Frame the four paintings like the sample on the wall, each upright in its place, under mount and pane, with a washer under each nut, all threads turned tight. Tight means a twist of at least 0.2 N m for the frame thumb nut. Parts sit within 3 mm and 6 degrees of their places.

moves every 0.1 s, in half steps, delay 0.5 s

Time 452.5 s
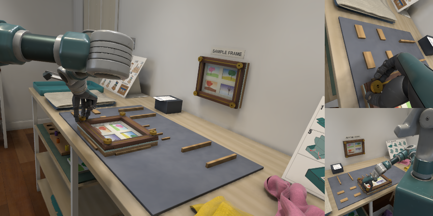C516 R426581476500600500512500599030t520522625i521567625m504567625r490543556l478542551e471511388

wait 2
Rt500514500i500490500m500489500
Ri500488498m500487497
Ri500487497m500486496
Rt500517497i499484494m501484492
Rt499524494i499484494m501483491
Rt498532490i499483493m501484491
Rt497536487i499483492
Rt495537486i498483492
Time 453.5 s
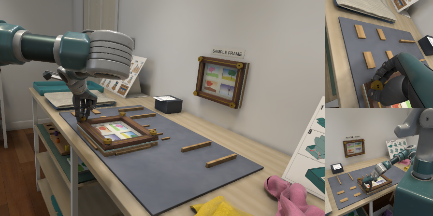C516 R426581476500600500512500599017t519529626i521561625m504561625r490543556l478542551e471511388

Rt493537485i497486494
hold
hold
hold
R504498500502516499500
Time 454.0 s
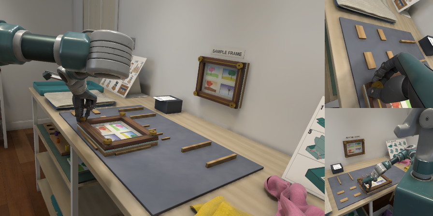C516 R426581476500600500512500599010t520532627i523555624m503559625r490543556l478542551e471511388

R504498500502532499500
R504500500499542498500t501507498
R507500501499544498500t504511495
R506500499499544498500t507515493i499487495e500502538
R504498494499540498500t507521491i499491496
R505498491499528498500t502523489i499495498
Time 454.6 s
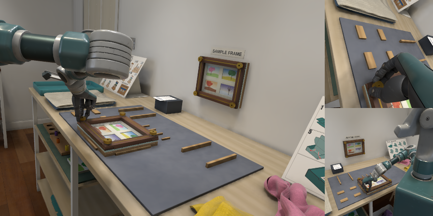C516 R425581476499600500515500599011t518532626i521556624m502561625r490543556l478542551e471511388

R504498489t496518493i499497498
Rt494504501i499495498
Rt492492506i499488494
R499500489t489485507
Rt487481506
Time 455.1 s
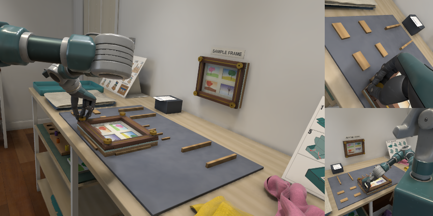C516 R426582478500600500548500588001t524538623i521549622m503558624r490543556l478542551e471513398

Rt494482505i500506501m500504499
Rt499476502i499509500m500509499
Rt503482499m501509499
Rt502483499i498508499m501509498
Rt499479498i498508499m500511500
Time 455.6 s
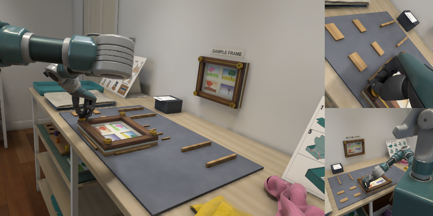C516 R426581478500600501553499585000t525546622i519551623m503556623r490543556l478542551e471513399

Rt497486500i498508498m499510501
Rt496493502i500512500m499506502
Rt496502502i503507503m500501503
Ri504501503
Rt498503500m501498501
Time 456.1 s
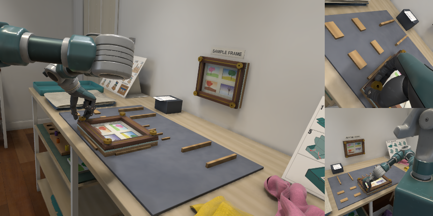C516 R426581476500600500553500585022t528527623i517563623m504565621r490543556l478542551e471513398

Ri502498501m500499501
hold
hold
Rt494506500i500493500m500493500
hold
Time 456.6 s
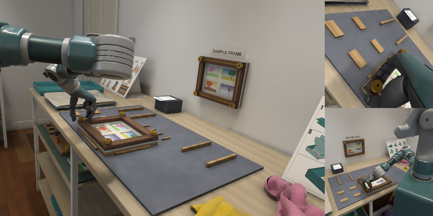C516 R427581476500600500553500585042t523517625i519575624m504574625r490543556l478542551e471513399

hold
hold
hold
hold
hold
hold
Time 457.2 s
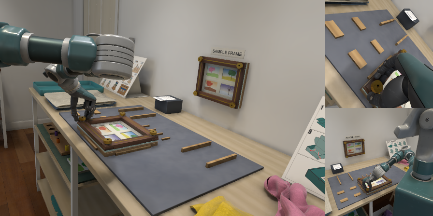C516 R427581477500600500553500585028t517524625i521567625m504567625r490543556l478542551e471513399

hold
Rt500513500i501489499m500487498
Ri501488498m501486496
Rt500513499i500487497m501486495
Rt500521496i499485495m501484492
Rt500529493i498485495m501483491
Rt499533490
Rt499537487
Rt499538486
Rt499538486
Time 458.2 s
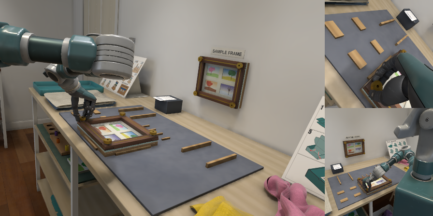C516 R427581477500600500553500585017t516528626i522559625m504561625r490543556l478542551e471513399

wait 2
R499502498502510499500
R499502498502520499500
R499502498499524498500
R502502499499524498500
R502502499500516500500
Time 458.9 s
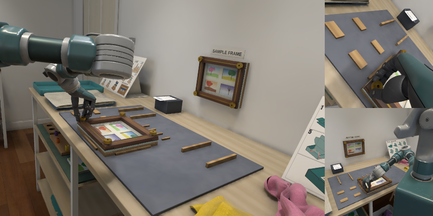C516 R426581477500600500553500585015t514530627i521558626m504562625r490543556l478542551e471513399

R501500497
hold
hold
Rt515514495
Rt519515494
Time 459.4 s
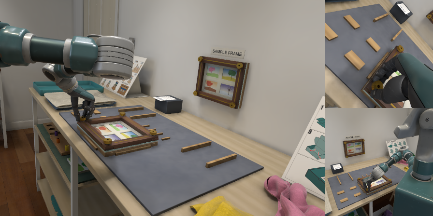C516 R426581477500600500565500576015t512530627i521558626m504563626r490543556l478542551e470514403

Rt519518492
Rt513524489i499488495m501484492
Rt501516493i499492496m501487493
Rt492498503i499493497
Rt489488507
